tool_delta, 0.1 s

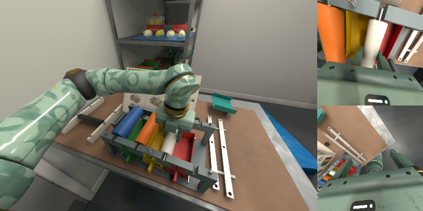R 421 148 137, 0 100 0, 67 0 -74, 110. L 48 327 228, -1 100 0, 93 1 -36, 37. Base. Head 18 39. Camera 461, 0 63 78, 100 0 0

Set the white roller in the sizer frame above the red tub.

R500500500 L500500502500500500515 B500500500
